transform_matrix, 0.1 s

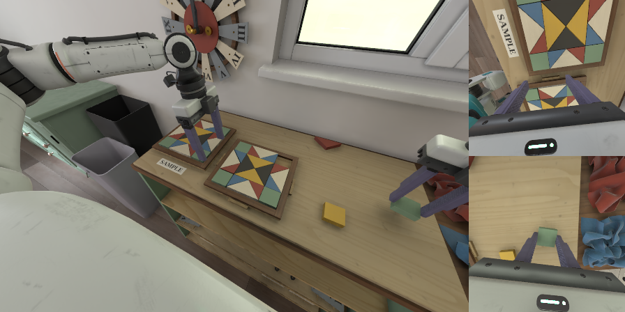R 491 -260 74, -1 0 -100, -23 -97 1, 48. L 439 269 85, 2 -17 -99, 100 1 2, 99. Base. Head 27 46. Camera 142 36 424, 62 31 -72, 45 -89 0
right matrix: 0.972 -0.234 -0.009 0.491 -0.234 -0.972 -0.005 -0.260 -0.007 0.007 -1.000 0.074; gripper: 0.048
left matrix: -0.008 1.000 0.018 0.439 0.986 0.011 -0.169 0.269 -0.169 0.017 -0.985 0.085; gripper: 0.099
base: 0.000 0.000 0.000
head: 0.469 0.808

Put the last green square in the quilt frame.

right matrix: 0.981 -0.195 0.000 0.498 -0.195 -0.981 -0.002 -0.210 0.000 0.002 -1.000 0.074; gripper: 0.043
left matrix: -0.009 1.000 0.009 0.410 0.999 0.009 -0.039 0.293 -0.039 0.009 -0.999 0.101; gripper: 0.101
head: 0.471 0.806
